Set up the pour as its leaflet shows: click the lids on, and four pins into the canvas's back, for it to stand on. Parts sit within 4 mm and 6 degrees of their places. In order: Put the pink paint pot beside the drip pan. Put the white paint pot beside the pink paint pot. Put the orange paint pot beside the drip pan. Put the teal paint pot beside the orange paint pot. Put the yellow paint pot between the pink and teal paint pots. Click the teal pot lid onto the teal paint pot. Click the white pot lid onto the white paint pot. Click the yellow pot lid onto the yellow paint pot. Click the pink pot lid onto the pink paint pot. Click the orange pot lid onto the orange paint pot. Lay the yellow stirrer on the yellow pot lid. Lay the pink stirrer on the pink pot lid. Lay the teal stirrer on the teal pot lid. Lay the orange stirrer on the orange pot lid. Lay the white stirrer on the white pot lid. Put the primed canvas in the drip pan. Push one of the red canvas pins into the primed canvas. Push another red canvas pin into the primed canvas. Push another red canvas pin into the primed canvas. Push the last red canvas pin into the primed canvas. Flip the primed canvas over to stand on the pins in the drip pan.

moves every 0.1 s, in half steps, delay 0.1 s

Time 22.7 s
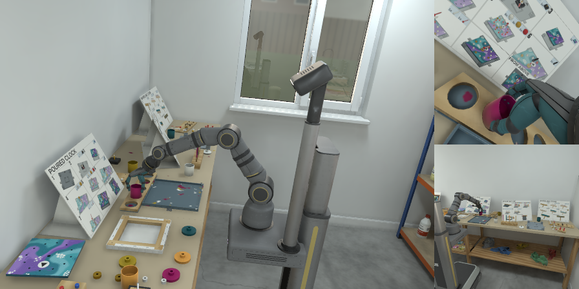C520 R425686603499600494402500520044t512509604i518566605m504567605e522610587

hold
hold
Rt502511499i500493499m500496499
R500506497501500499500t500499500i500499500m500499500
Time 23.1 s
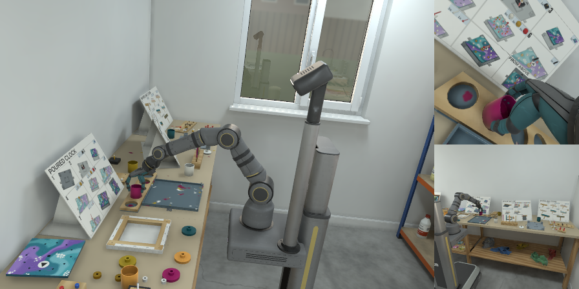C520 R425687603499600494402500520044t512509604i518566605m504567605e522610587

Ri500501500m500501500
R500504497501498499500t500498500i500501500m500501500
R499500499503498500500t500499500i500502500m500502500
Rt500498500i500503500m500503500
